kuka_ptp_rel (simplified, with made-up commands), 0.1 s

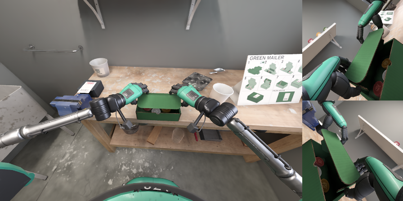R joints 8 44 -23 131 28 -37 0, 474 -96 139, 60 18 -78, 53 64 56, 55, tips 15 12 124, 22 83 125, 4 82 125, -12 82 122, -27 84 109. L joints 38 62 -58 131 3 -34 44, 472 82 138, 60 -16 -78, -55 63 -55, 53, tips 15 -14 125, 21 -84 125, 4 -81 125, -13 -79 122, -27 -81 110. Torso joints 324. Base. Head 4 43. Camera 104 6 501, 69 5 -72, 7 -100 0

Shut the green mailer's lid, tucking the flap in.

R: PTP_REL {A1 -0.14, A2 -0.05, A3 0.02, A4 0.12, A5 -0.17, A6 -0.03, A7 0.03}
R: GRIP(53.3)
R: SET_index({index_x -0.2, index_y -1.1, index_z 0.0})
L: PTP_REL {A1 -0.07, A2 0.09, A3 0.04, A4 0.12, A5 -0.09, A6 -0.02, A7 0.08}
L: GRIP(39.1)
